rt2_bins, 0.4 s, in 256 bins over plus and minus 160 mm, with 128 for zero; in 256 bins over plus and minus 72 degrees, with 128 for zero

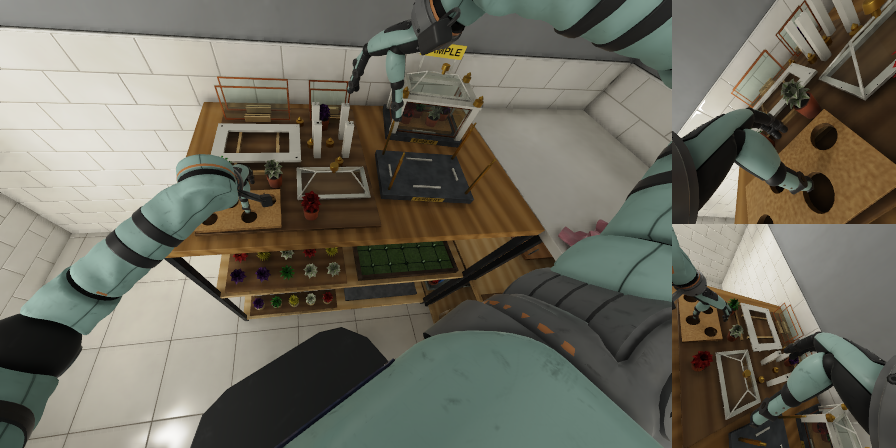R 427 -301 287, 0 0 -100, 98 20 -1, 81, tips 13 -10 103, 18 89 104, 3 90 105. L 537 -77 50, 10 -5 -99, -91 39 -11, 68, tips 13 1 105, 20 -80 106, 5 -79 105. Base. Head -31 49. Camera 148 -42 491, 42 -34 -84, -51 -86 9

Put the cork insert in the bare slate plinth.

0 128 128 128 128 128 128 0 128 128 128 128 128 128 128 128 128 128 128 115 128 128 128 87 128 121 128 128 133 128 128 133 128 128 128 128 128 128
